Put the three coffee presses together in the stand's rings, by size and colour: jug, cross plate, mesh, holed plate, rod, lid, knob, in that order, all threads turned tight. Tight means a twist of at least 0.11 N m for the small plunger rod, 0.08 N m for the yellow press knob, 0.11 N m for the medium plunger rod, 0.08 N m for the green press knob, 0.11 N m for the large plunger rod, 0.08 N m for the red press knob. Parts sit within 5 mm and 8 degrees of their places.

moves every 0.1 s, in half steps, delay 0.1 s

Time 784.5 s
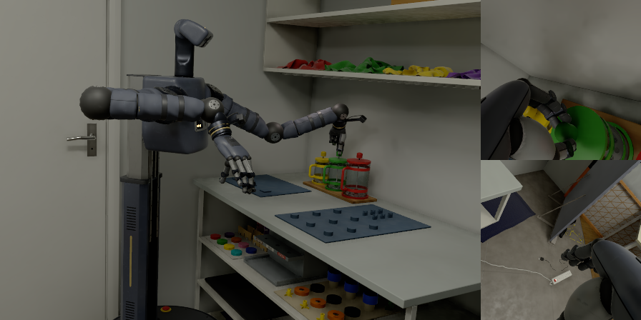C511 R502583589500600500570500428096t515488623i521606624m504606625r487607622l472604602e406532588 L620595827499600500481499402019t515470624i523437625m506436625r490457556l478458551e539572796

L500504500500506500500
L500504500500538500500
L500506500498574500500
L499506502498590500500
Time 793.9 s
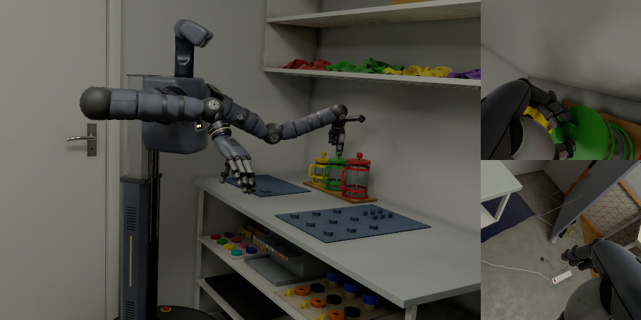C511 R502583589500600500570500428096t515488623i521606624m504606625r487607622l472604602e406532588 L619595827500600500481500402019t515470624i524437625m506437625r490460563l479461557e538574797

L500506502r500500497
Lr500500497l500500498
hold
hold
L502506501500516500500r499499498l500499499
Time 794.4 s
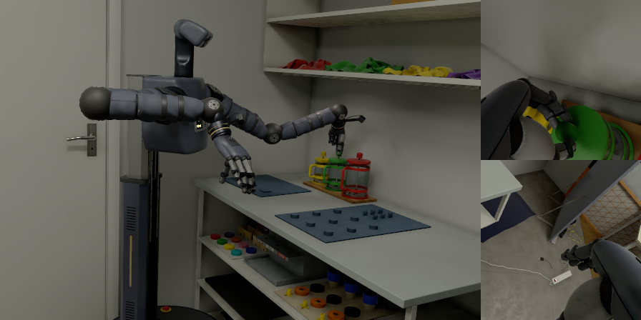C511 R502583589500600500570500428096t515488623i521606624m504606625r487607622l472604602e406532588 L619595827500600500481500402019t515471624i524437625m506437625r491460559l479461553e538574797

L502508501500554502500
L500508500499582502500
L498506500498592500500r500499499l500499499
L500508500500594500500
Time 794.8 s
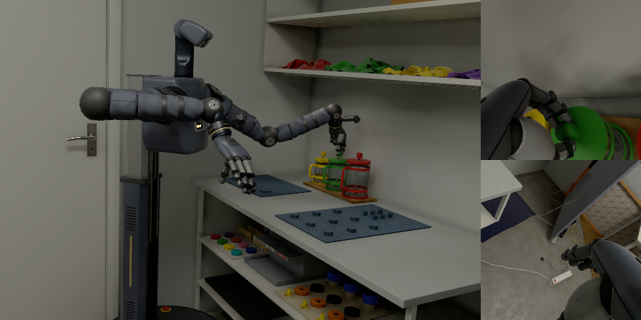C511 R502583589500600500570500428096t515488623i521606624m504606625r487607622l472604602e406532588 L620595827500600500449500414019t515470624i524437625m506437625r490459557l479460552e533579803

L500508500500594500500
L500508500500594500500t500487497m500505498r500499499l500499499
L500508500500594500500
L500506500498594500500
